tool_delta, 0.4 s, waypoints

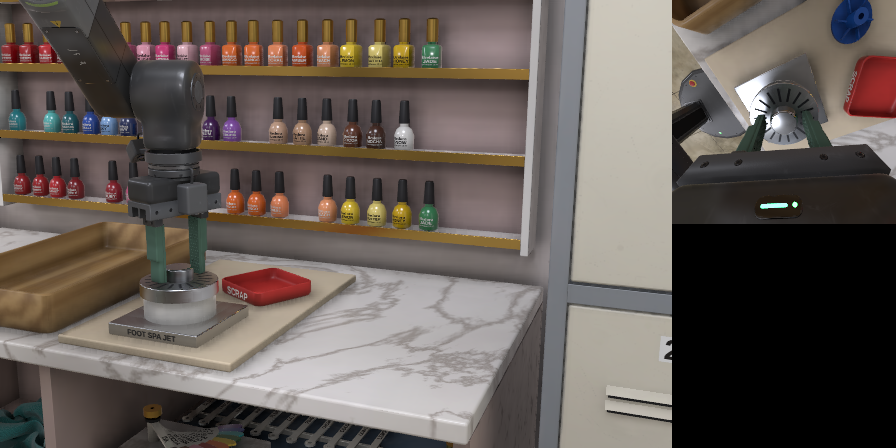R -202 278 998, 0 100 0, 67 0 75, 50. Base. Camera 367, 0 22 98, 100 0 0

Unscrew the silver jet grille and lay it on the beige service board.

R500500499500500600500 B500500500
